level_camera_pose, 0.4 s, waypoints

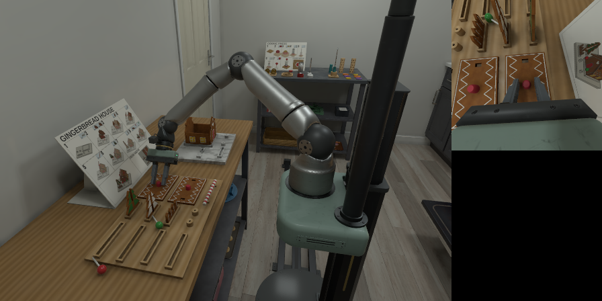R -268 586 870, -14 78 -61, -97 0 22, 32. Base. Camera 620, -1 47 89, 100 2 0
R433646467486578439403500522032 B500500500

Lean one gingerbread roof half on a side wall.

R433646467486578439403500522026
